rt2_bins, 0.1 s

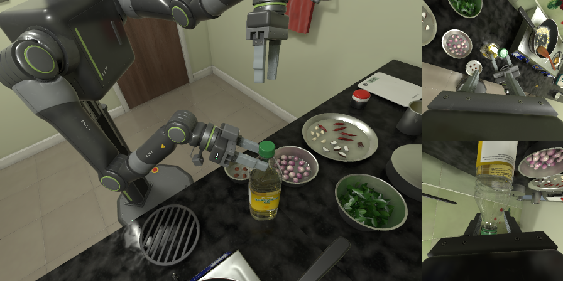R 643 -274 230, 93 -7 -36, -2 97 -25, 51. L 640 -168 389, 0 -42 -91, -38 -84 39, 60. Camera 643 -629 664, -22 66 -72, 97 20 -12

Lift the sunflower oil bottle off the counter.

0 129 125 127 130 130 128 156 128 128 128 128 128 128 116
